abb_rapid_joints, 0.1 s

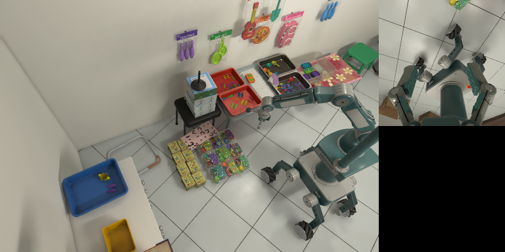R joints -54 40 83 0 57 6, 360 473 901, 0 -1 -100, 75 -66 0, 58. Base. Camera -291 1286 2307, 48 -24 -84, -42 -91 2
MoveAbsJ [-54.4,39.7,83.1,-0.3,57.4,6.0], vmax, fine, tool0;
g_MoveTo 57.7;
Set_base [0.0,0.0,0.0];

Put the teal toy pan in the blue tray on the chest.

Set_base [-0.1,-25.1,0.1];
